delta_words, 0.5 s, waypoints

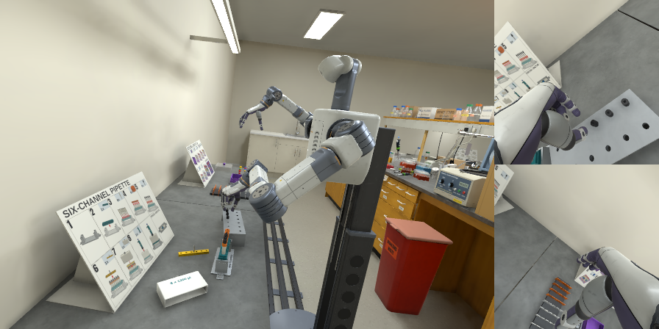R 36 103 1437, 0 100 0, -100 0 -2, 96, tips 15 -12 123, 21 106 124, 4 106 125, -13 107 122, -28 104 102. L -30 452 1076, 0 100 -1, 100 0 7, 10, tips 15 -29 124, 15 -65 125, 6 -43 73, -10 -40 66, -21 -39 60. Base. Camera 565, 3 22 98, 99 -12 0

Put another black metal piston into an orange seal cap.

R near 1 L down 17 away 9 tipaway 1 cw 1 open 1t500500500i500500500m500499501r500500500l500500499 B500500500
